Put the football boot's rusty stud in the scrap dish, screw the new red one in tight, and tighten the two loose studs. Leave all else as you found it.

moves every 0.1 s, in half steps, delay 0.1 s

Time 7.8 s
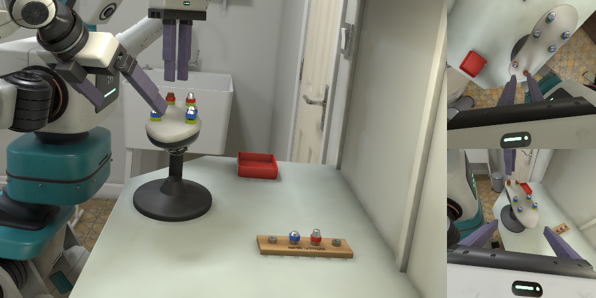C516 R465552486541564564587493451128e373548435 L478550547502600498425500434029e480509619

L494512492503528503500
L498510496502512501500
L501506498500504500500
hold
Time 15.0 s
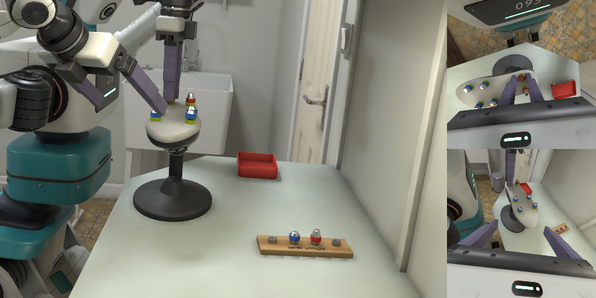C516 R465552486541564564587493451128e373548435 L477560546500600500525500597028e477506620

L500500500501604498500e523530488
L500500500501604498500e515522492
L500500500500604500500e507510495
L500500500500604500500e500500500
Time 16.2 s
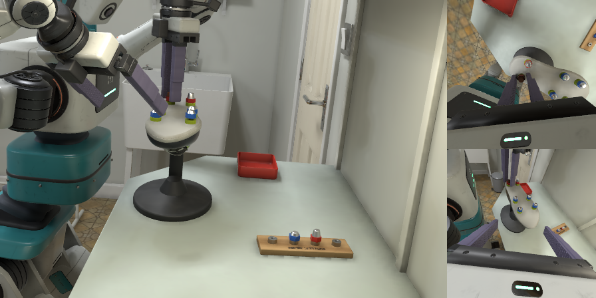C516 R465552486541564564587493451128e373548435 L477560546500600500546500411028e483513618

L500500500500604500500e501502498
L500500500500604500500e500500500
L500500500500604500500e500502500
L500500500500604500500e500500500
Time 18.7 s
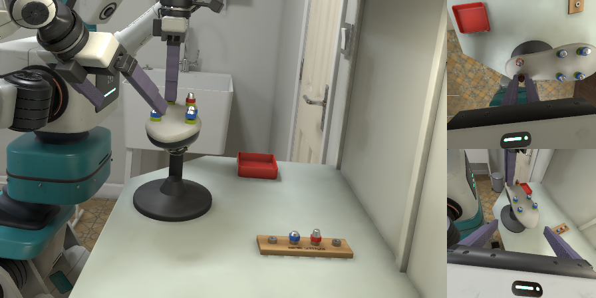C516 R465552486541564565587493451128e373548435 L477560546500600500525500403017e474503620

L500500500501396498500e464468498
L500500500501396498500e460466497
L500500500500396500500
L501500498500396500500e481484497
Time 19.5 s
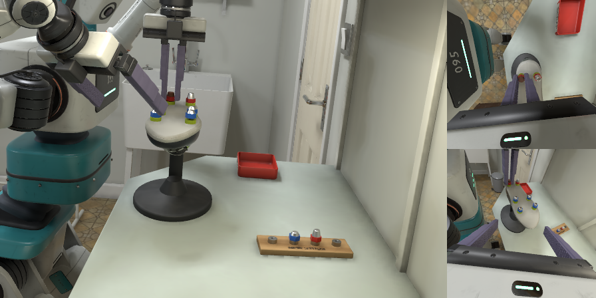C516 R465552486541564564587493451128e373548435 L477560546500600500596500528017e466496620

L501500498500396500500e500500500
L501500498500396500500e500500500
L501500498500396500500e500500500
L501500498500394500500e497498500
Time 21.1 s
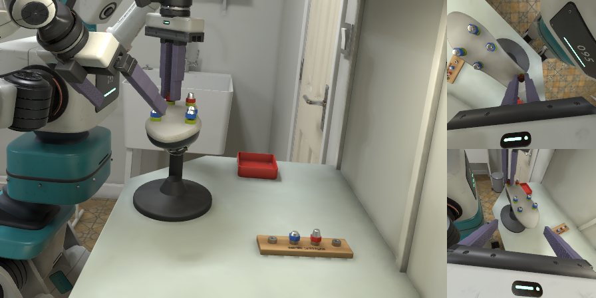C516 R465552486541564564587493451128e373548435 L477560546500600500422500562017e465495620

hold
L500500500500508500500
L499500502500546500500
L499500502500584500500
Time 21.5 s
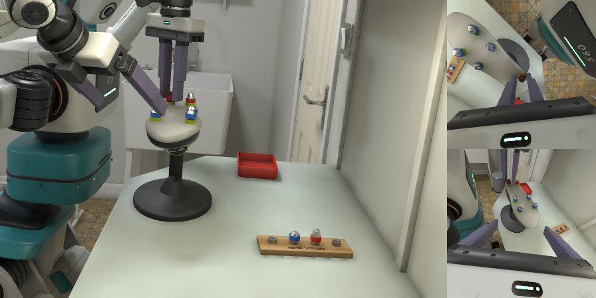C516 R465552486541564564587493451128e373548435 L477560546500600500423500564028e466495620

L502500501500600500500e534530500
L502500501500604500500
L500500500500606500500
L500502500500604500500e529530494
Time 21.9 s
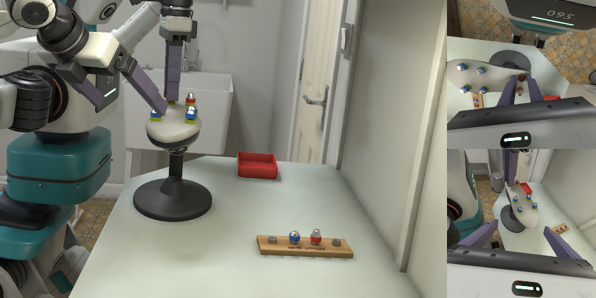C516 R465552486541564564587493451128e373548435 L477560546500600499495501600028e475504621

L500502500501604498500
L498500499501604498500
L500500500500604500500e525530490
L502500501500604500500
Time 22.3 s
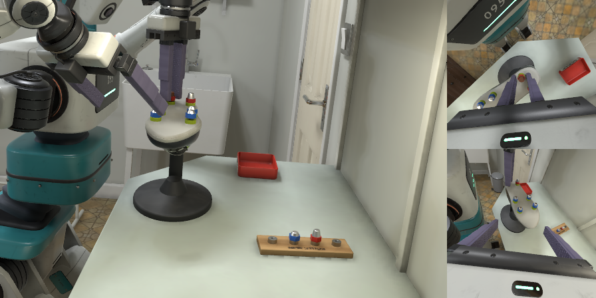C516 R465552486541564564587493451128e373548435 L477560546500600500568500573028e481511619

L500500500500604500500e508512494
L498502499501604498500e501502496
L498500499501604498500e500500497
L500500500500604500500e500498500
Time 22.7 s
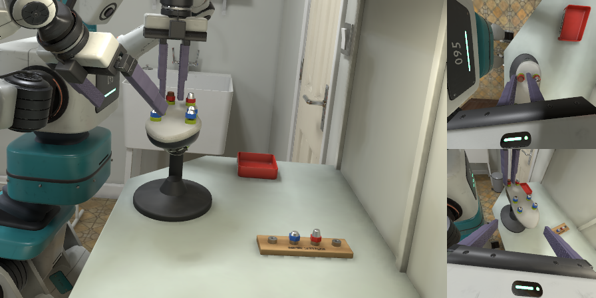C516 R465552486541564564587493451128e373548435 L477560546500600500600500501028e483513618

L502500501500604500500e499498502
L500500500500604500500e499498502
L500500500500604500500e497496500
L500500500500606500500e500502500
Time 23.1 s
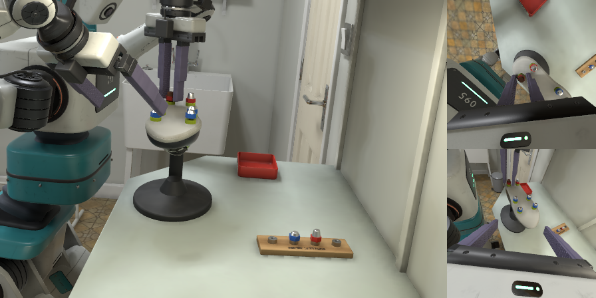C516 R465552486541564564587493451128e373548435 L477560546500600500571500429028e482512618

L500500500500606500500e499500502
L500500500500604500500e502502501
L500500500500604500500e502502501
L500500500500604500500e499500502
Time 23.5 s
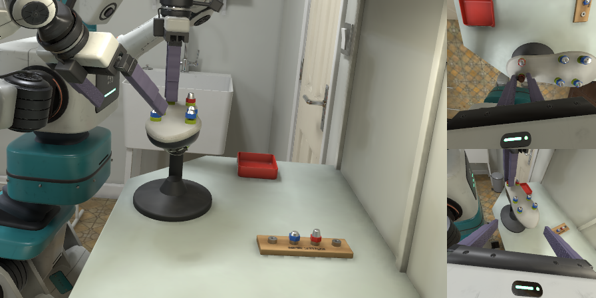C516 R465552486541564564587493451128e373548435 L477560546500600500507500400028e483513618

L500500500498604499500e502502501
L500500500500604500500e502500501
L500500500500604500500e505506497
L500500500500598500500
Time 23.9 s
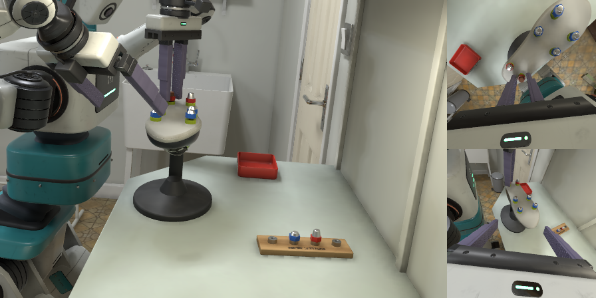C516 R465552486541564565587493451128e373548435 L477560546500600500426500432028e483513618

L500500500500560500500
L500500500500520500500
hold
L500500500500500500483
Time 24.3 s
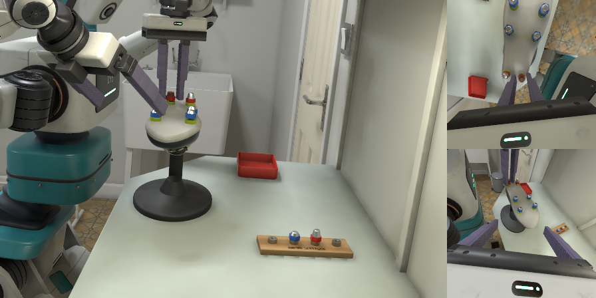C516 R465552486541564564587493451128e373548435 L477560546500600500407500464028e485516617

hold
hold
hold
hold
hold
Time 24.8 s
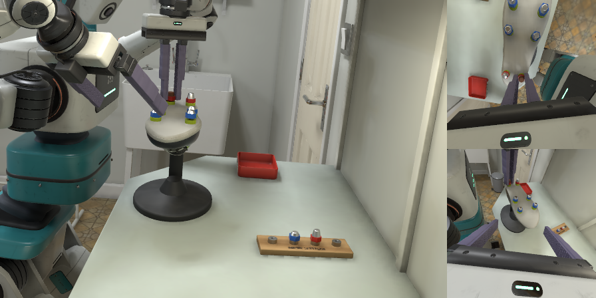C516 R465552486541564564587493451128e373548435 L477560546500600500407500464017e485516617

L500500500500492500500e496494505
L500500500500454500493e488482508
L500500500500414500504
L500500500500398500500e478470510
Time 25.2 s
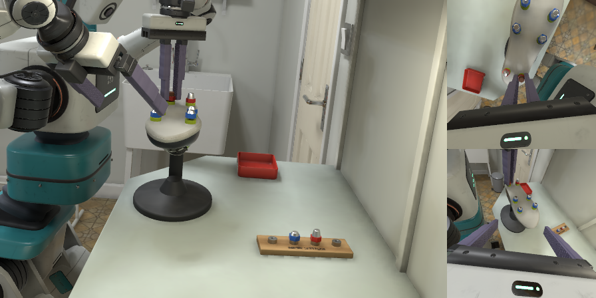C516 R465552486541564564587493451128e373548435 L477560546500600500418500443017e484514617

L500500500500396500500
L500500500500396500500e474466509
L500500500500396500500
L500500500500396500500e469466505
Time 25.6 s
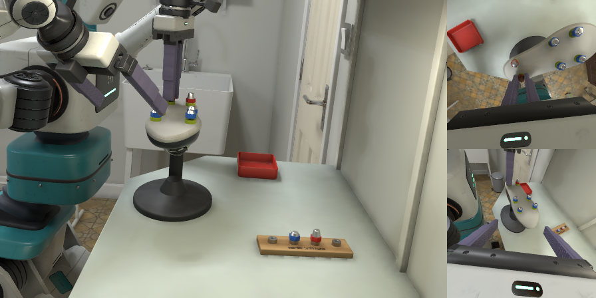C516 R465552486541564565587493451128e373548435 L477560546500600500484500401017e479508619

L500500500500396500500
L500500500500396500500e466468502
L500500500500396500500
L500500500500396500500e463468497
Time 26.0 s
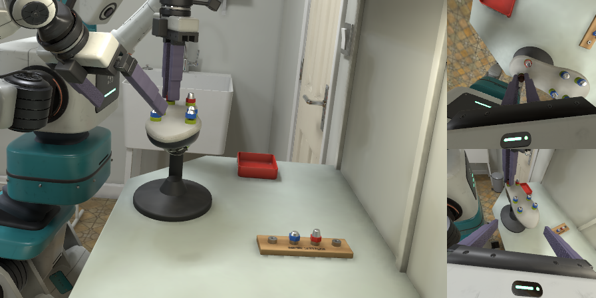C516 R465552486541564564587493451128e373548435 L477560546500600500560500420017e472500621

L500500500500396500500e471476496
L501500498500396500500e491494498
L501500498500396500500e500500497
L501500498500396500500e498498499
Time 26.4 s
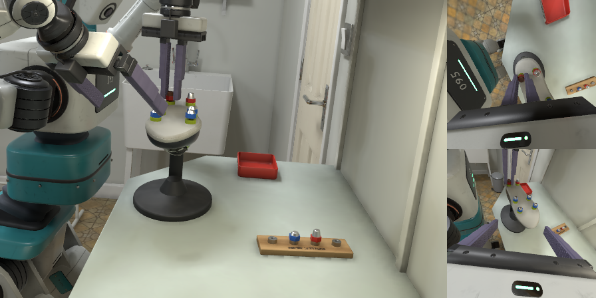C516 R465552486541564564587493451128e373548435 L477560546500600500600500498017e466496620

L501500498500396500500e501500498
L501500498500396500500e503502500
L501500498500396500500e497498500
L501500498500394500500e496498499
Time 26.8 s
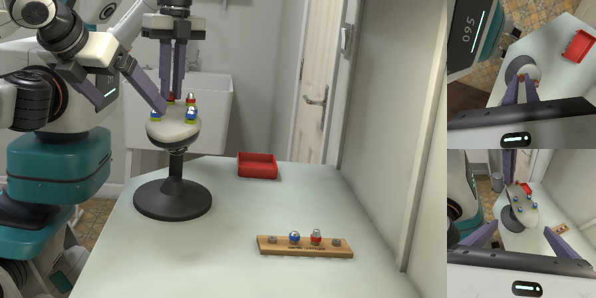C516 R465552486541564564587493451128e373548435 L477560546500600500578500563017e466496620

L501500498500394500500e500500500
L501500498500396500500e506504502
L501500498500396500500e506504502
L501500498500396500500e500500503
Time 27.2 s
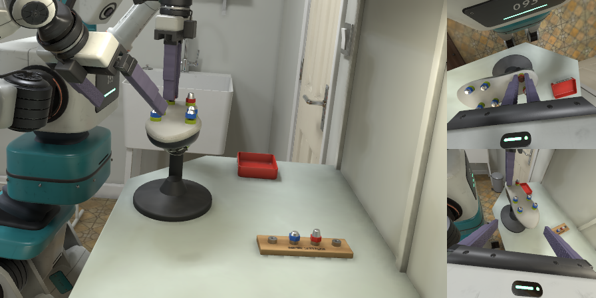C516 R465552486541564564587493451128e373548435 L477560546500600500508500600017e466496620

L501500498500396500500e496498502
L501500498498394499500e497500503
L501500498498402499500e497498503
L501500498500440500500
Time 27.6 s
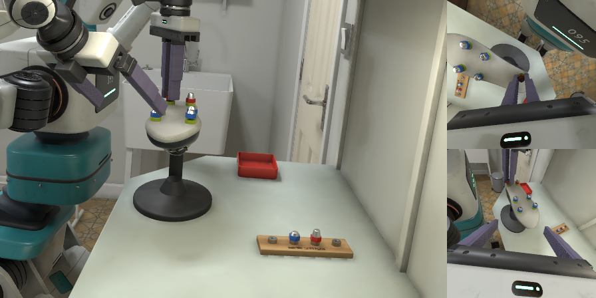C516 R465552486541564564587493451128e373548435 L477560546500600500428500569017e466496620

L500500500500480500500
hold
hold
L500500500500500500511
hold
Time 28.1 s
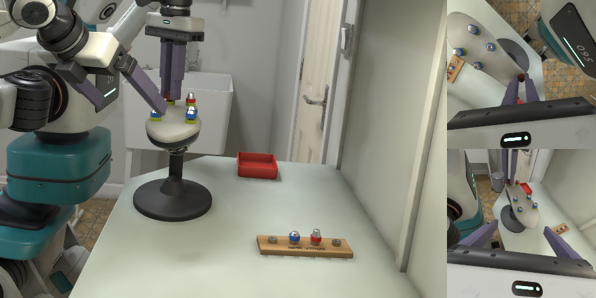C516 R465552486541564564587493451128e373548435 L477560546500600500422500562017e465495620

hold
hold
L500500500500508500500
L500500500500546500500
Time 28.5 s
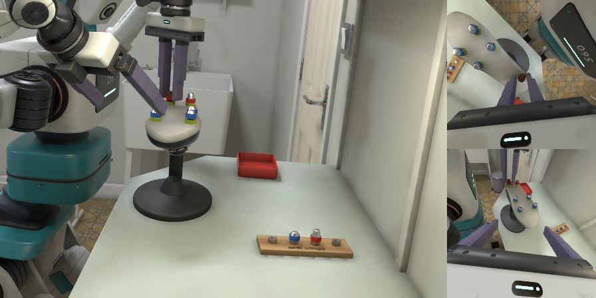C516 R465552486541564564587493451128e373548435 L477560546500600500422500563028e466495620

L500500500500584500500
L502502501500600500500
L502502501500604500500e535532499
L500500500500606500500
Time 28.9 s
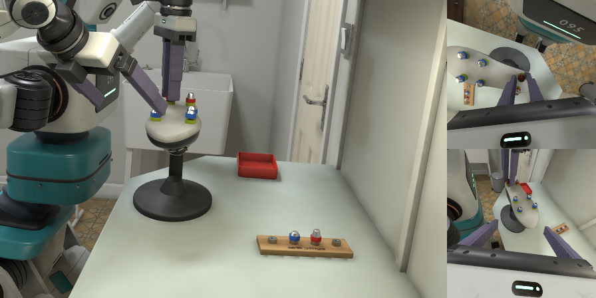C516 R465552486541564564587493451128e373548435 L477560546500600500465500594028e472500621

L498500499500604500500e529530494
L500500500500604500500
L500500500500604500500
L500502500501604498500e522530490
